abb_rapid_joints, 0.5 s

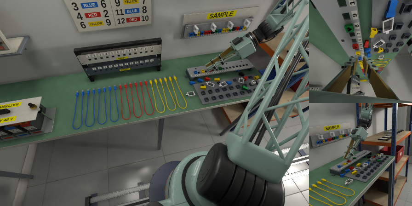R joints 43 51 98 38 68 37, 651 -313 951, 8 71 -70, -96 23 13, 22. Torso joints 163. Base. Camera 49 194 1579, 53 -12 -84, -22 -98 0
MoveAbsJ [43.0,50.7,98.4,38.3,67.6,36.8], vmax, fine, tool0;
g_MoveTo 21.8;
Set_torso [162.9];
Set_base [0.0,0.0,0.0];

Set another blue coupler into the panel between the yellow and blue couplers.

MoveAbsJ [37.2,42.1,108.3,31.8,48.7,54.6], vmax, fine, tool0;
Set_base [0.0,-0.1,0.0];
